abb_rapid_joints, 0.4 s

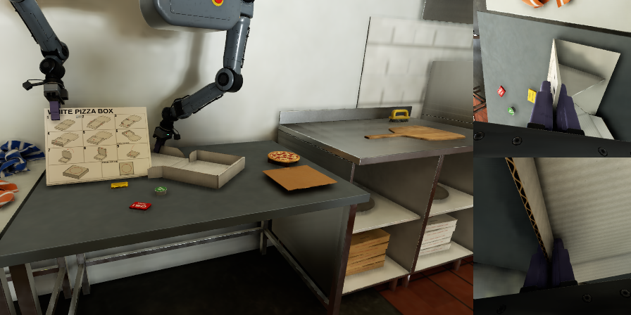R joints -5 -6 -24 68 2 -43 -9, 385 4 21, 32 25 -91, -51 86 6, 8. L joints 87 49 -134 89 -71 12 20, 320 430 237, -48 12 -87, 83 -26 -50, 8. Torso joints 681. Base. Camera -1005 527 461, 76 -57 -31, -59 -81 2
T_ROB_R: MoveAbsJ [-5.2,-6.0,-24.5,68.0,1.6,-42.6,-8.8], vmax, fine, tool0;
T_ROB_R: g_MoveTo 8.0;
T_ROB_L: MoveAbsJ [87.4,49.2,-133.8,88.6,-71.3,12.0,20.3], vmax, fine, tool0;
T_ROB_L: g_MoveTo 7.8;
Set_torso [681.1];
Set_base [0.0,0.0,0.0];

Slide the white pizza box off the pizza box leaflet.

T_ROB_R: MoveAbsJ [-5.0,-4.2,-25.3,66.0,5.0,-40.9,-9.7], vmax, fine, tool0;
T_ROB_R: g_MoveTo 0.0;
T_ROB_L: MoveAbsJ [88.7,51.1,-134.2,89.5,-72.2,11.7,18.5], vmax, fine, tool0;
T_ROB_L: g_MoveTo 0.0;
Set_base [-0.1,0.0,0.0];
